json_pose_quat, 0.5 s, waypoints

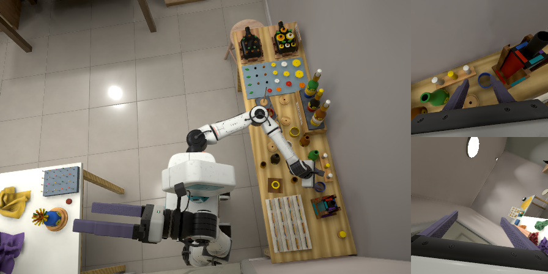R -105 -147 1023, -97 8 24, -20 36 -91, 128. L 652 103 80, 56 -8 -83, -14 -99 0, 63. Base. Camera 224 -209 1694, -10 33 -94, 99 0 -10
{"right": {"position": [-0.105, -0.147, 1.023], "rotation": [0.664, -0.374, -0.490, 0.424], "gripper": 0.128}, "left": {"position": [0.652, 0.103, 0.080], "rotation": [0.022, 0.953, -0.067, 0.294], "gripper": 0.063}, "base": [0.000, 0.000, 0.000]}

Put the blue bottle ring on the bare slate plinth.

{"left": {"position": [0.664, 0.083, 0.063], "rotation": [0.025, 0.952, -0.071, 0.298]}}
